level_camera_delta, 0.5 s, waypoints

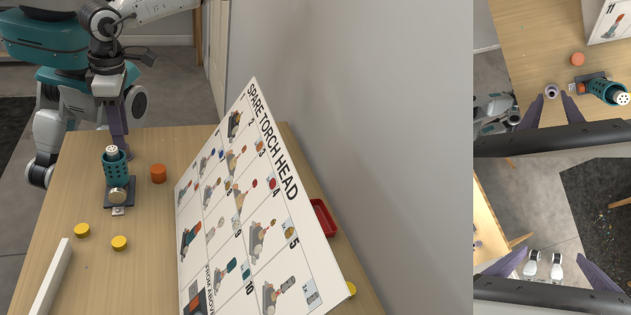R -673 268 692, 0 100 0, -95 0 32, 128. L -232 487 656, 0 100 0, 12 0 -99, 45. Base. Camera 547, 4 63 78, 100 -6 0

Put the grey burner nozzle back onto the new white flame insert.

L499540500 B500500500
